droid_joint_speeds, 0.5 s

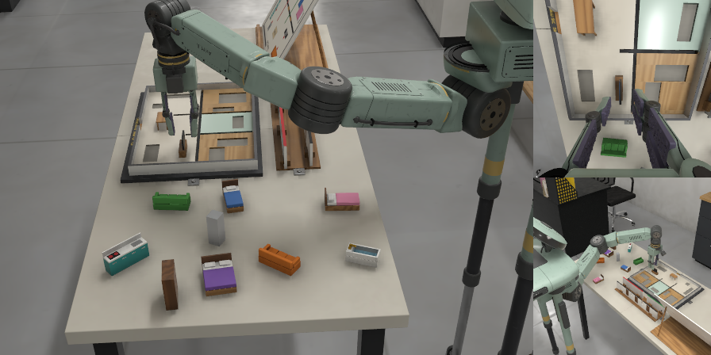R joints -29 105 82 72 77 103 44, 814 -83 89, -1 1 -100, -100 -1 1, 35. Torso joints 557. Camera 661 1231 838, -1 -83 -56, -100 4 -3

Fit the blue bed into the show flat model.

[-0.63, 0.03, -0.19, 0.56, -0.12, 0.03, -0.14, 0.58, 0.000]
